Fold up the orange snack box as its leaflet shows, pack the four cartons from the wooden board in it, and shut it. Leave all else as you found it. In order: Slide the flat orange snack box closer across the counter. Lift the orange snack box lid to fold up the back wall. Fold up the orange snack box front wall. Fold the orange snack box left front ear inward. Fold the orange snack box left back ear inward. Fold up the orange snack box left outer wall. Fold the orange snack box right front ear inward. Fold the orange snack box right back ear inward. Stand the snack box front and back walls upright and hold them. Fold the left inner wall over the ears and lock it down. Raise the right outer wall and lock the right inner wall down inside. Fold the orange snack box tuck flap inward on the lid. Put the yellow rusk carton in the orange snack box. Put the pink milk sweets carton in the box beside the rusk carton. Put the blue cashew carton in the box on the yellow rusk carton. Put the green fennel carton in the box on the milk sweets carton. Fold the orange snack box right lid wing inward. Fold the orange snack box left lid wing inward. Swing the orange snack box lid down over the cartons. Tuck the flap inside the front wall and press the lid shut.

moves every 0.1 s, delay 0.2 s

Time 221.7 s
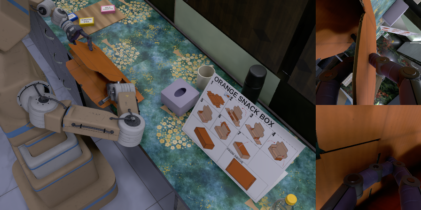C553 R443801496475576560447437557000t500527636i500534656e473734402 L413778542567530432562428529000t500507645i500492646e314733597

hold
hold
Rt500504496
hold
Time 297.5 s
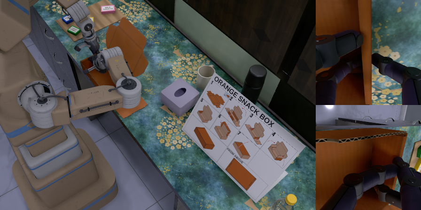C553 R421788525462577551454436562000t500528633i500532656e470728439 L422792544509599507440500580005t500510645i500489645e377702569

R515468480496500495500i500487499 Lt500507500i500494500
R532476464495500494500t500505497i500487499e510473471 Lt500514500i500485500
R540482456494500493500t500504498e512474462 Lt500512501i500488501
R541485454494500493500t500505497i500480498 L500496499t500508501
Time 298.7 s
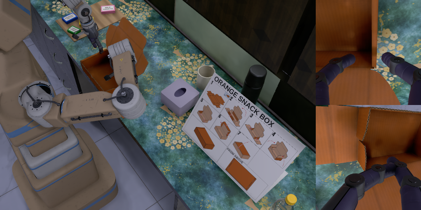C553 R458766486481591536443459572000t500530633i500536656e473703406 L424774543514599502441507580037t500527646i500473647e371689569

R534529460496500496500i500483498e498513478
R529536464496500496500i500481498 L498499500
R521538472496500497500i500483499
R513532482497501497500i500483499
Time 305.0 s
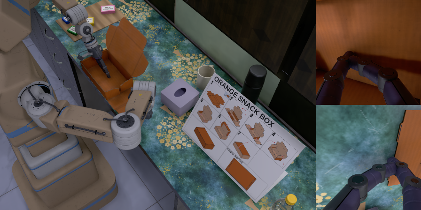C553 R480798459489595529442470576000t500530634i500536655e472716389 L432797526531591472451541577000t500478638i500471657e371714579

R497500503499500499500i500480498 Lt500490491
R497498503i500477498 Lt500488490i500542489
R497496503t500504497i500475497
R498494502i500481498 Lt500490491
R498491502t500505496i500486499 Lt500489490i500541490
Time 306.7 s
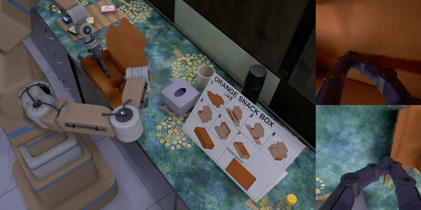C553 R475784465490595528442472576000t500523637i500529656e472709395 L432797526531591472451541577000t500479639i500471657e371714579

R513508481510499506500i500487499 Lt500490490i500541490
R517523475512498508500t500509493i500491499 Lt500488489
R514526479510499507500t500509493i500492499 Lt500486487
R507513489505500504500i500491499 Lt500488489
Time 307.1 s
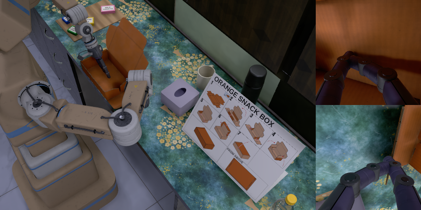C553 R477785463485592535443463574000t500524637i500531657e471712388 L432797526531591472451541577000t500479639i500471657e371714579

R501502498t500506496i500489499 Lt500488490
Rt500506496i500488499 Li500541489
hold
R497508503503500502500t500506495i500487498 Lt500491492i500541488
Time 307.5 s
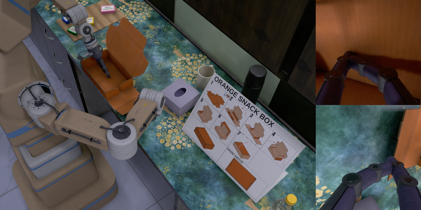C553 R481792458478587543446452569000t500526636i500535657e469718382 L432797526531591472451541577000t500479638i500470658e371714579

R494524508508499505500t500507494i500488498 Lt500489491i500541489
R489528514510499506500t500504496 Lt500490492
R484517521507499504500t500504497i500488499e502510507 Lt500490491i500541489
R482504524503500502500 Lt500489489
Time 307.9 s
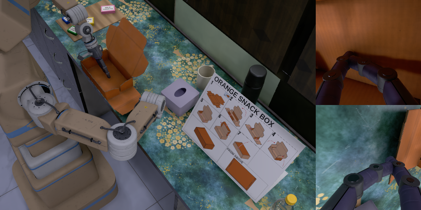C553 R480796460475584547447447566000t500527636i500534656e469721382 L432797526531591472451541577000t500478638i500471657e371714579

R482500524i500488499 Lt500490490i500541490
R486498518 Lt500489490i500541490
R492493510 Li500540490
R496489505t500504497i500485498 Lt500487488i500539491
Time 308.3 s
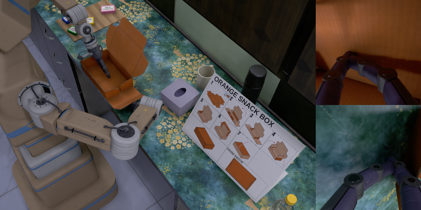C553 R472801469471580552449440562000t500527636i500534656e471724386 L432797526531591472451541577000t500478638i500471657e371714579

R497487503i500482498 Lt500490492i500539490
R496485505i500480498 Lt500489491
R494484508i500486499 Lt500490492i500538490
R491485511i500488499 Lt500489491
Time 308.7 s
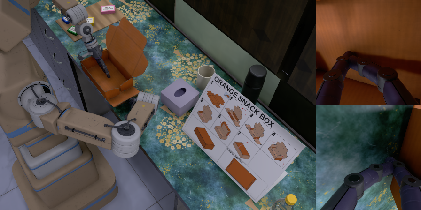C553 R471797471471580552449441562000t500527636i500533655e471723386 L432797526531591472451541577000t500478638i500470657e371714579

R489488514t500504496i500489500 Lt500490491i500538491
R487492517t500504495 Lt500489490i500539491
R486494519 Lt500491492
R485497520t500505495 Lt500491491i500538492
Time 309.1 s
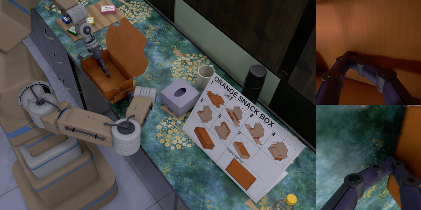C553 R468792476471580552449441562000t500526636i500533656e472721389 L432797526531591472451540577000t500478638i500470657e371714579

R486499519i500490499 L497508501i500537492
R488499515t500506496 Lt500489490
Ri500490499 Li500536492
R504499493
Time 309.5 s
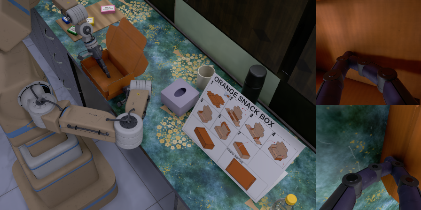C553 R463791483471580552449441562000t500526636i500532656e473721394 L432797526531591472451540577000t500478638i500470657e371714579

R516498475t500507494e496495482 Lt500491492
R525494463e491491473 Lt500489491
R528489460499500499500t500506495 Lt500490492i500535491
R526479463497500497500 Lt500491493
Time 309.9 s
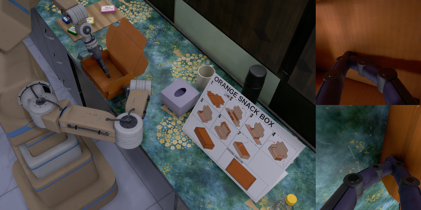C553 R465791480471580552449441562000t500527636i500534656e472721391 L432797526531591472450540577000t500478638i500470657e371714579

R522467468494500496500 Lt500489491i500535492
R515457476492501495500 Lt500491492
R508451486491501495500i500488499 Lt500490491i500536492
R503459494493500495500 Li500534493
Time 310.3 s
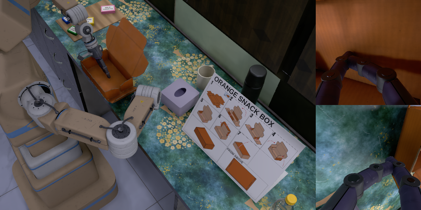C553 R477780463474584549447446565000t500527636i500534656e468713381 L432797526531591473450540577000t500477638i500470657e371714579

R500479499 Li500535493
Rt500505496 L497509501t500491492i500535494
Lt500490491i500534494
Lt500490491i500532494
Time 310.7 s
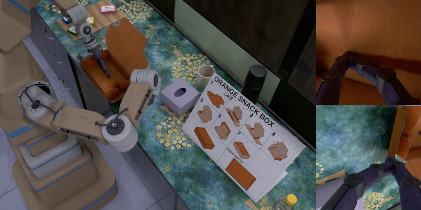C553 R479768460479588543445453569000t500527636i500534656e468708382 L432797526531591473450540577000t500477638i500469657e371714579

Lt500490491
Ri500488498 Lt500488489i500532493
R499499500 Lt500491493
Ri500488499
Rt500505496 Lt500490492i500533493
Lt500492493
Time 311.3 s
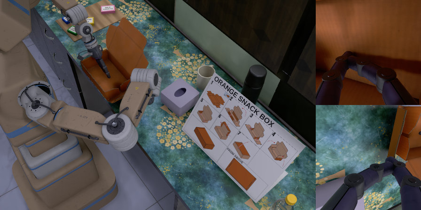C553 R479768460479588542445454569000t500528636i500535655e468708383 L432797526531591472450540577000t500477638i500469657e371714579

Lt500492492i500532493
R499499500t500503496i500485499 Lt500490491i500531494
Rt500492504i500494501
Rt500460518i500515500 Lt500492493i500533494
Rt500429520i500537494 Lt500492492i500531495
Rt500406503i500544489 Lt500491491i500533494
Rt500433492i500531490 Lt500492493i500532494
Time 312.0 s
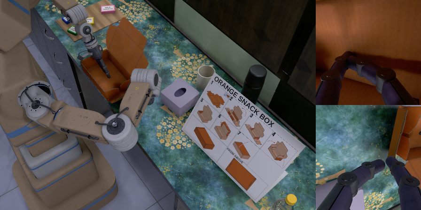C553 R479768460479588542445454569019t500504649i500540656e468708383 L432797526531591472450540577000t500477638i500469657e371714579

Rt500466490i500515494 Lt500492493
Rt500490496i500505498 Lt500490491
Ri500500499 Lt500490492
R500501501t500505499i500493500 Li500532493
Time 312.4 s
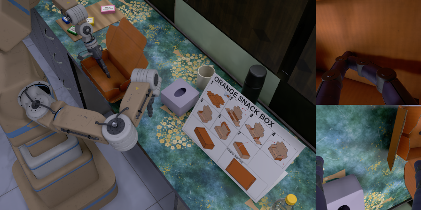C553 R479768460479588542445454569126t500424647i500577646e468708383 L432797526531591472450540577000t500477638i500469657e371714579

R502511501499501499500t500506500 Lt500492494
R503522501498502498500i500496500
R504527501498503498500t500503500i500496500 Lt500491492i500533493
R505528501499503497500t500503500i500496500 Li500531494
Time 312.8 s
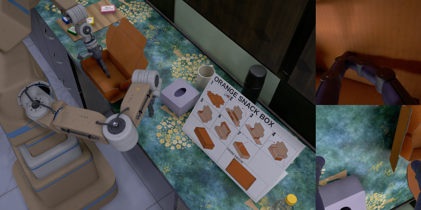C553 R480771461480589542445455570126t500428646i500571647e468709383 L432797526531591472450540577000t500476638i500469657e371714579

R505528500499503497500t500503500 Lt500492493i500533493
R503526501498502497500t500503500i500496500e503507504 Lt500491491i500531495
R498517506497502497500t500503500i500496500e504502509 Lt500491492i500534494
R493507511497501497500t500503500i500495500e505497511 Lt500492492i500531495
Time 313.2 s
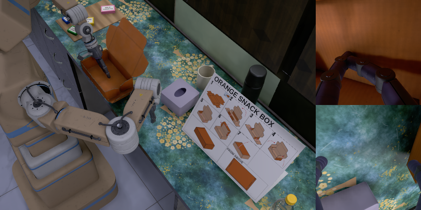C553 R482784461485590540446458573118t500432647i500566647e469713384 L432797526531591472450540577000t500476638i500469657e371714579

R490502513497500497500t500501500i500499500e505498514 Lt500491491i500533494
R489501513t500505501i500491502 Lt500491492i500532494
R490498513502500502500t500503500i500496500 Lt500488490
R489496514507500505500t500509499 Lt500491493
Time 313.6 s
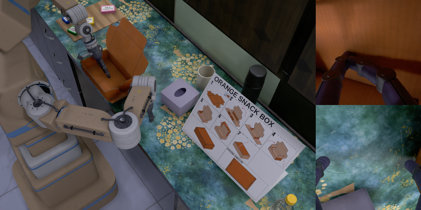C553 R479788466489592536445464575108t500436647i500561647e471713389 L432798526531591472450540577000t500477638i500469657e371714579

R489495513509500506500t500502499i500499499 Lt500491492i500532493
R489495514510500507500t500507499i500497499 Lt500493494
R489496514511500508500t500501500 Lt500491493i500532493
R489496514512500508500t500507500i500496500 Lt500492494i500533493
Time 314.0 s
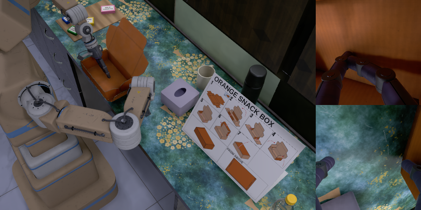C553 R476787471483588545448453572098t500442646i500556647e471715388 L432797526531591472450540577000t500476638i500469657e371714579

R488496515513500509500t500502500i500495500 Lt500491492i500531494
R488496516513500509500t500508500i500495500 Li500534493
R488496515512500508500t500501500i500496500 Lt500489489i500532494
R488495515510500506500t500507500i500495500 Lt500491491i500534494
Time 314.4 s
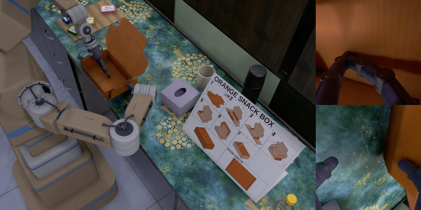C553 R470785478471574560456434561084t500449646i500549647e470721385 L432797526531591472450540577000t500476638i500469657e371714579

R488494515507500505500t500501500i500495500 Lt500492492i500532495
R488494516505500504500t500507500i500495500 Lt500493493i500534494
R489494515505500503500t500501500i500495500 Li500532494
R489494515505500503500t500509499i500484498 Lt500491493
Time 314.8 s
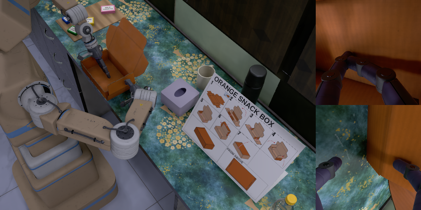C553 R466783484466565567461425553074t500453646i500543647e470723385 L432797526531591472450540577000t500477638i500469657e371714579

R488495515504500503500t500518498i500472494 Lt500490492
R488496515503500502500t500523496i500468491e503502509 Li500532493
R488496515503500502500t500521496i500478494e503501509 Lt500492494
R489496514t500495502i500519506 Lt500492493
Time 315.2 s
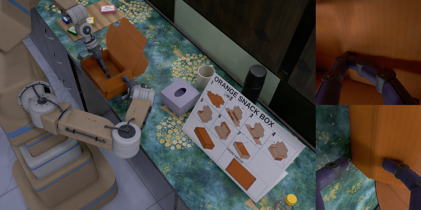C553 R462781490463560571465420549038t500467645i500522643e471726387 L432797526531591472450540577000t500477638i500469657e371714579

R489497514i500531509 Li500533493
R489497514499500499500t500491503i500531508 Lt500491491i500531494
R490499512491500493500t500495500i500525502 Li500533494
R491501510482500487500i500516500 Lt500493493i500531495
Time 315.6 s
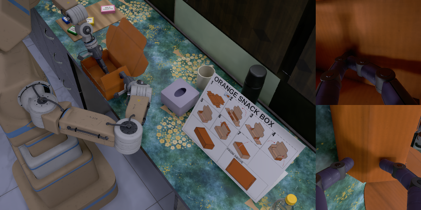C553 R458780496462558572466419547044t500469646i500529647e472726391 L432797526531591472450540577000t500476638i500469657e371714579

R493504509477500483500t500498500 Lt500491492i500533494
R494506508475501482500i500502499 Li500531494
R496507506476501483500i500497500e498466562 Lt500488490i500532493
R497508503478500484500i500505499 Lt500492493
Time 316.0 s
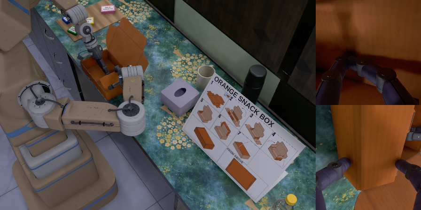C553 R455782500474579556453440564066t500466646i500548647e475719404 L432797526531591472450540577000t500477638i500469657e371714579

R499508501480500485500t500512498i500486499 Lt500491493i500533493
R499508500482500487500t500518496i500475497 Li500532493
R500508500485501489500t500524493i500462493 Lt500489491i500534492
R500507500488500491500t500521492i500468492 Lt500493494i500532494
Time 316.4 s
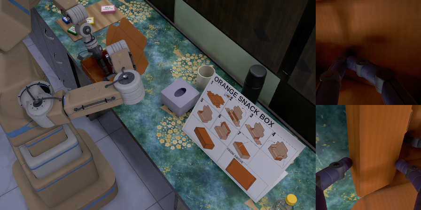C553 R454786500493595530444472578056t500471645i500544646e473708427 L432798526531591472450540577000t500476637i500469657e371714579

R500507500490500492500t500525491i500466489e485491531 Lt500492492
R499508500492500494500t500527490i500478493e485489526 Lt500492493
R498508501494500495500t500522493i500487496 Lt500490490i500535493
R497509502495500497500t500518495 Lt500493493i500532495
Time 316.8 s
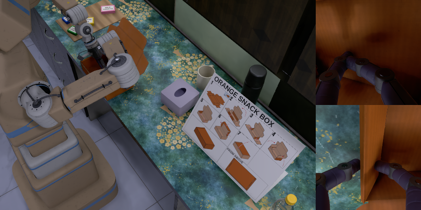C553 R456789499506599512442493581012t500485642i500514641e467703441 L432798526531591473450540577000t500475637i500469656e371714579

R498510501t500515496i500489497 Lt500492492
R499512499499499500500t500517494i500487495 Lt500491492i500534494
R499510499t500520491i500483494 Lt500493493i500533494
R499507499t500520491i500482494 Lt500492493
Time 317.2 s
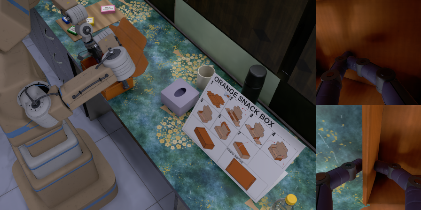C553 R456790498510599507442500581009t500488643i500513640e464701447 L432798526531591473450540577000t500476637i500469657e371714579

Rt500519491 Lt500491492
R499505500 Lt500490492i500532493
R498503500 Lt500492494
R498502500 Li500533493
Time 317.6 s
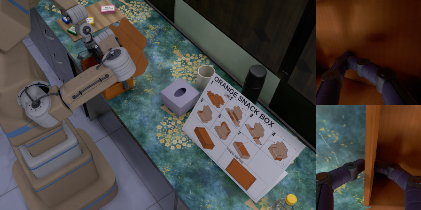C553 R457791498511599507441501581006t500490642i500513640e464701447 L432798526531591472450540577000t500476638i500469657e371714579

R498501500 Lt500491493i500534493
R498500500e498495501 Lt500493494i500532494
Re498495501 Lt500493493i500534493
Ri500481491 Lt500491491i500532494
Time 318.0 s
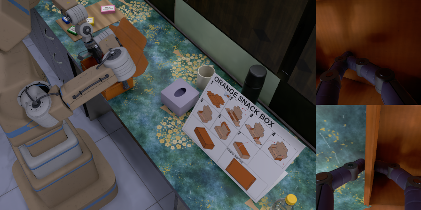C553 R456791498510599507441501581006t500490643i500513641e464701446 L432798526531591472450541577000t500476638i500469657e371714579

Rt500523489i500477489 Lt500493493i500534494
Lt500492493i500532494
R498503501 Li500534493
R498505501 Lt500491492i500532494
R498505501e499501502 Lt500493494i500533493
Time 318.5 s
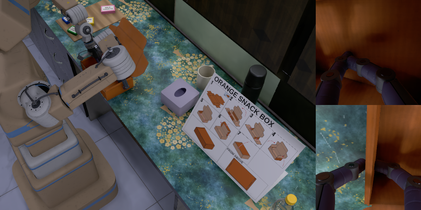C553 R457790498511599507441501581006t500491644i500513641e463699446 L432798526531591472450540577000t500476637i500469657e371714579

R498505501 Lt500492494i500531493
Lt500491493i500533493
Li500531494
Rt500520490i500480492 L498507501t500493494
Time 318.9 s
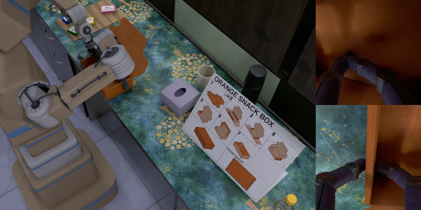C553 R457791498511599507441501581006t500491644i500513641e463698447 L432798526531591472450540577000t500476638i500469657e371714579

R498504501t500516492i500485495 L497498501t500493493
R498503500t500513494i500489497 L497486500t500491492i500535493
R499501500t500511496i500492499 L496470495499500501500t500493493i500521498
R499501499t500509497i500494499 L495458490495500500500t500491491i500513500
Rt500508497i500495499 L497457484493500500500t500490490i500514499
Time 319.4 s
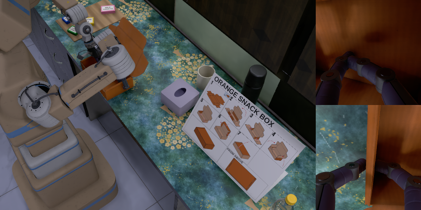C553 R457791498510599507441501581006t500491644i500514642e463698446 L431796527530592474450539577000t500477638i500471657e371712578

Ri500495499 L500462477492501499500t500492492i500512499e498486498
Rt500507497i500495499 L506473469491501498500t500491492e504494495
R498501500t500506498i500496500 L510482462490500498500e511502490
L514495459491500498500t500490492e517510486
